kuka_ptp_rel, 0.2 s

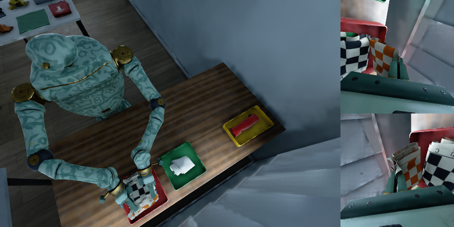R joints 91 14 -94 65 -161 51 146, 760 -48 151, 81 17 -56, -55 -7 -83, 6. L joints 76 14 -68 69 36 -59 -12, 755 50 154, 83 -18 -52, 54 8 84, 3. Torso joints 257. Base. Camera 760 150 1005, -36 21 -91, 50 87 0

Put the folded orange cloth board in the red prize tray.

R: PTP_REL {A1 -0.46, A2 -0.21, A3 -0.12, A4 -0.35, A5 2.61, A6 0.56, A7 -1.86}
R: GRIP(0.0)
L: PTP_REL {A1 -0.39, A2 -0.02, A3 -0.02, A4 -0.37, A5 2.68, A6 -0.48, A7 -1.09}
L: GRIP(0.0)
